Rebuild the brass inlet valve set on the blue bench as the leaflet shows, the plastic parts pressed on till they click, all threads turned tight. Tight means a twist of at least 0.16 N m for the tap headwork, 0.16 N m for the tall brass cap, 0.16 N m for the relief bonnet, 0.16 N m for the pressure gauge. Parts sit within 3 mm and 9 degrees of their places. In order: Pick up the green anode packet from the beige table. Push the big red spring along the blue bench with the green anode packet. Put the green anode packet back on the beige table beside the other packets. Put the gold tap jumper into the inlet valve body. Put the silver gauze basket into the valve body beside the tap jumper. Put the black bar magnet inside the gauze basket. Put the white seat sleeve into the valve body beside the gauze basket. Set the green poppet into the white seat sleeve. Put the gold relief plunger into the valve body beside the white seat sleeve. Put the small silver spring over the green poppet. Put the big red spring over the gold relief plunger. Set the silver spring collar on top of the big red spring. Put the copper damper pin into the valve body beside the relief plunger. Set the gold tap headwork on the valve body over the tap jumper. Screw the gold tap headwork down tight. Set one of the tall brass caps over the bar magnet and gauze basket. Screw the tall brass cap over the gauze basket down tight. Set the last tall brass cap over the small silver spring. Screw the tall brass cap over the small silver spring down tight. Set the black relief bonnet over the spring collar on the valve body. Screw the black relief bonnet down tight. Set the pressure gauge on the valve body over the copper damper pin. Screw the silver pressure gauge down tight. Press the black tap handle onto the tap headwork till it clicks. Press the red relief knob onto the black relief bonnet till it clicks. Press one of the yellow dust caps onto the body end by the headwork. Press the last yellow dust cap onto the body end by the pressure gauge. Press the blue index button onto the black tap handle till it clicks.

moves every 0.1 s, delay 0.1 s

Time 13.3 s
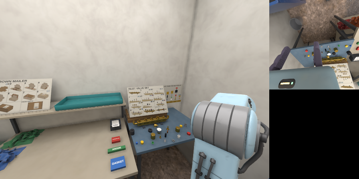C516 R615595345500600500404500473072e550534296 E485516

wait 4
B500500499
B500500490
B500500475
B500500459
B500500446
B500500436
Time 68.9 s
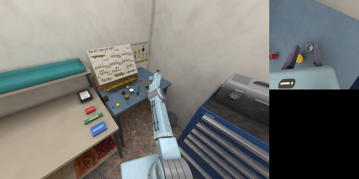C539 R561649493507557581600500491042e541612372 E487538

hold
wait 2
R498505499500501500492
R496510498
R496513499500500500500
R499512500500500500494
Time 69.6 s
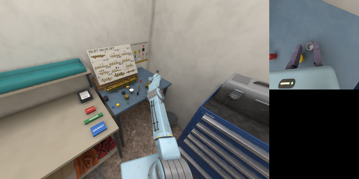C539 R560652492508557581600500490034e540612372 E487538

R499508500
R497502500
hold
hold
R500501500500500500472
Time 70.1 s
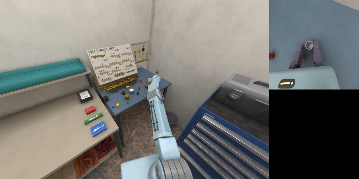C539 R559654492508557581600500490028e539613372 E487538

hold
hold
hold
R500499500
R500489500
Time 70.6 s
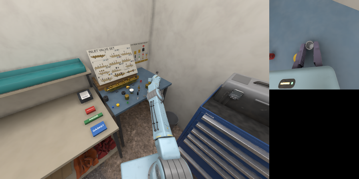C539 R559654492508557582600500490022e539613372 E487538

R497478500500499500500
R484474495500498500500
R470479490500497500500
R457484486500496500500
R454489485500496500500
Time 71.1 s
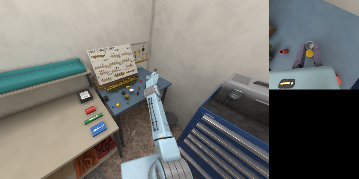C539 R550644489505557582600500494022e533603370 E487538

R451492485500495500500
R451492484499495500500
R452492484499496500500e471479486
R451492485500496500500e472482486
R451493485500495500500e475483486
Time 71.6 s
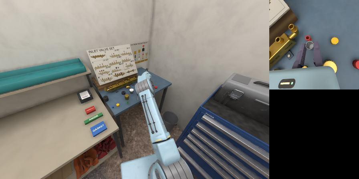C539 R524640480498558582600500502022e517587363 E487538

R452492484500495500500e476484485
R451492484500495500500
R450492484500495500500
R451492484500495500500
R452492484500495500500
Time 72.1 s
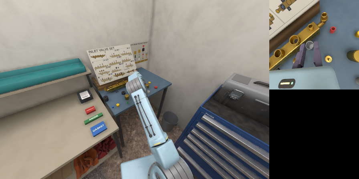C539 R497636471490557581599500512022e504579354 E487538

R452492485500495500500
R451493485500495500500
R451493484500496500500
R452492484500496500500
R451492485500495500500
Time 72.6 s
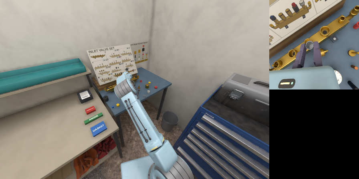C539 R471631462483557580598500521022e490577345 E487538

R454494486500495500500
R467504489500497500500
R482512494500498500500
R494512499
hold
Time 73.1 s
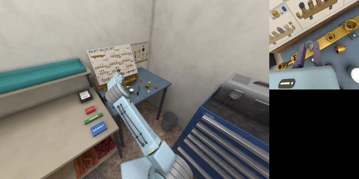C539 R454633456478557579596500527022e479580339 E487538

hold
hold
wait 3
R500503500
R500507500
R500511501
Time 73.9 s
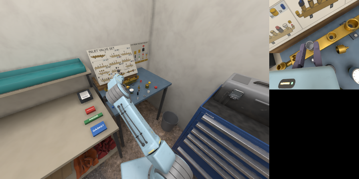C539 R454634456478557579596500527022e480580340 E487538

R500511501
R500510500
R500509499
R500506500
hold
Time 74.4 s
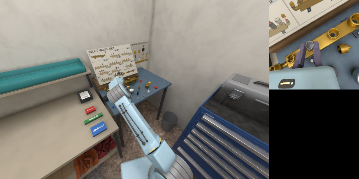C539 R454639456478557579596500527022e481582341 E487538

hold
R500502500500500500510
R500502500500500500508
hold
hold
R500500500500500500503
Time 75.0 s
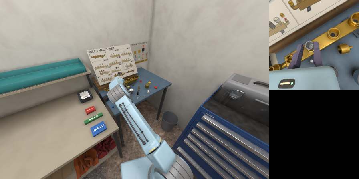C539 R454640456478557579596500527030e481582342 E487538

R501500500
R502494500
R502485501
R507481497498500499500
R519486491496499499500
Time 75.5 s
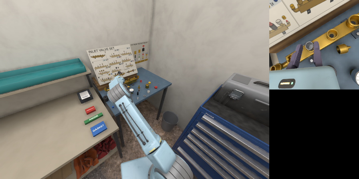C539 R455637457478557579596500527033e481581341 E487538

R532494485495499499500
R540504482494498498500
R542510480493498498500
R544510479493498498500
R544510479493498498500
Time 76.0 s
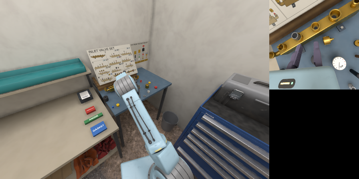C539 R471635449478565573596500529033e493566340 E487538

R544511478492498498500
R544511478492497498500
R544511479493497498500
R545511480493498498500
R545511479492498498500
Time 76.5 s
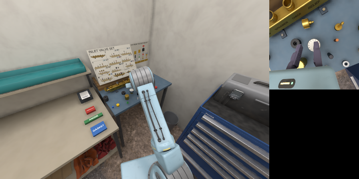C539 R495640438478574563594499534033e511555340 E487538

R537511481493498498500
R525512488496499499500
R513511494498500499500
R505506498
R501502499499500500500
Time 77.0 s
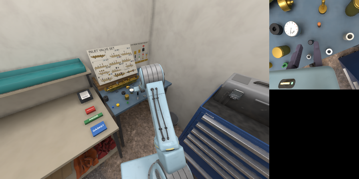C539 R512646430479580555593500536033e520552340 E487538

hold
R500500500
hold
hold
hold
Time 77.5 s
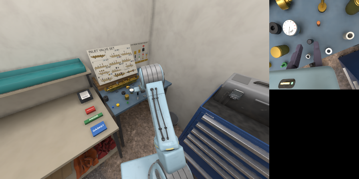C539 R512647430479581555593500536033e520552340 E487538

R495504504500500500493
R491509507
R492514506
R497514502500500500494
R499509500
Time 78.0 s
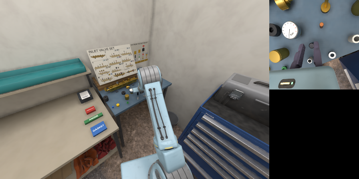C539 R509651432479581554593500536024e519555343 E487538

R498503499
hold
R500500500
R500500500500500500480
hold
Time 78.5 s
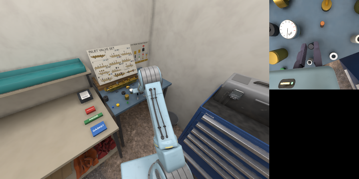C539 R509652432479581555593500536018e519556344 E487538

hold
hold
R500498500
R500488500
R498477501
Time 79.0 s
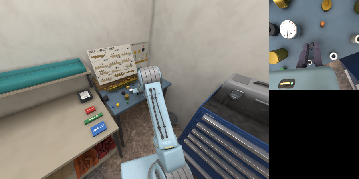C539 R509652432479581554593500536014e519556344 E487538

R491468503
R482467508
R469473514500499500500
R459481519500498500500
R455486521
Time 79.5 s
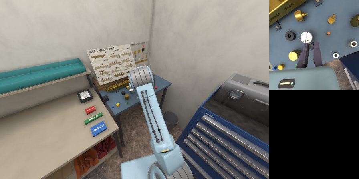C539 R499637436478581554593501538014e509554338 E487538

R454486521501498499500
R454486521
R454487521500498500500
R454487521
R456487521501498500500
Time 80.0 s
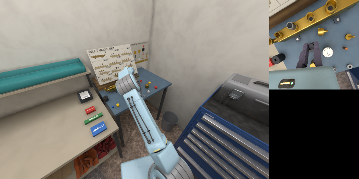C539 R473629447477581553591500540014e494567341 E487538

R461488517
R467489515
R471492514500499501500
R478502510
R485511507
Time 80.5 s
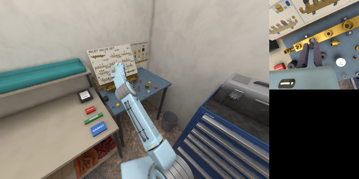C539 R455624455475581553591500542014e490584349 E487538

R491509503501499500500
hold
R500499500
hold
hold
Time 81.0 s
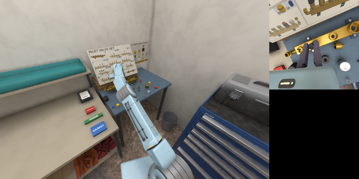C539 R451627457475581553590500543014e490590352 E487538

hold
hold
R501504500
R502508500
R501511500
R501512500
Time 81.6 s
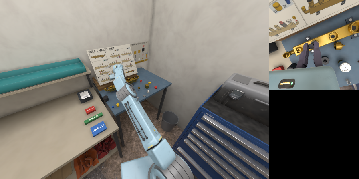C539 R452629457475581553590500543014e490590352 E487538

R500512500
R500512500
R500512500
R500511500
R500506500
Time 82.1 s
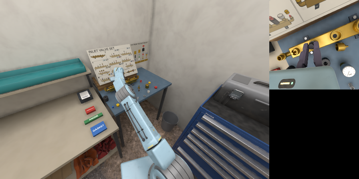C539 R452636457475581553590500543014e488591352 E487538

hold
hold
R499503500499500500510
R499503500499500500508
hold
hold
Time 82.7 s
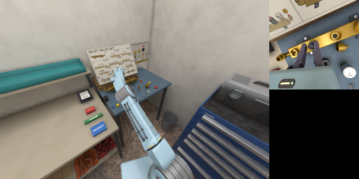C539 R452636457475581553590500543023e488592352 E487538

R500502500500500500503
R501502500
R501496500
R501486501
R509481499
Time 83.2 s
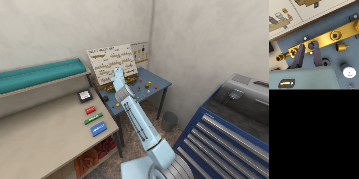C539 R453636457475581553590500543025e488591352 E487538

R525487496500502500500
R539497493501503500517
R546506492501503500500
R549511491501504501500
R550512491501504501500
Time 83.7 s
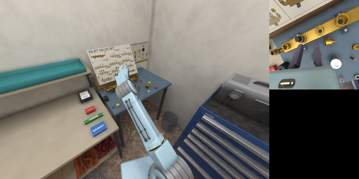C539 R467632455476580555592500540035e492578348 E487538

R551512491501504500500
R551512491501504500500
R550512491500504500500
R550511491500504500500
R550512491501504500500
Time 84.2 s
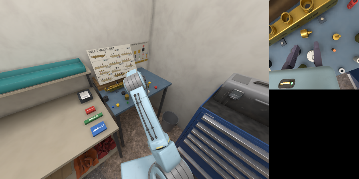C539 R495638450480579558594500533042e503566346 E487538

R551512491501504501500
R550512491501504501500
R550512491501504500500
R550512491501504500500
R550511491501504500500
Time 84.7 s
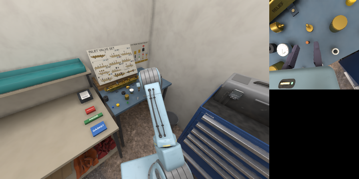C539 R522645446484577561597500526042e522560348 E487538

R543512492501504501500
R530514494
R516511497500501500500
R506506499
hold
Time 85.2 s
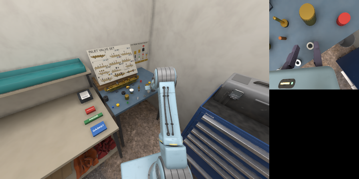C539 R541651443487577563598500520042e539559349 E487538

R500500500
hold
hold
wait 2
R498504500500500500492
R497508500
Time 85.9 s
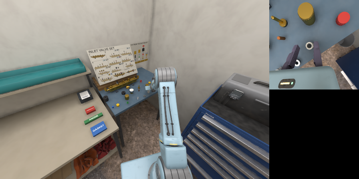C539 R541652443487577563598500520042e539559350 E487538

R497509500
R498508500500500500494
R498505500
R498502500
hold
